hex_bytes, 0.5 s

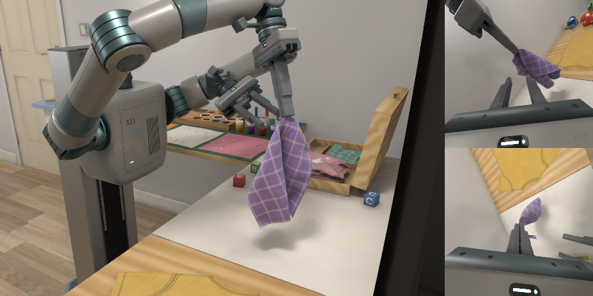R 140 212 835, 17 91 -37, -37 41 83, 2. L 114 260 961, 50 21 -84, -77 54 -33, 40. Base. Camera 549, 0 33 94, 100 1 0

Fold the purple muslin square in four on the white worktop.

8017F8815800800800FE67FA7FE7F6800800800AF7800800800
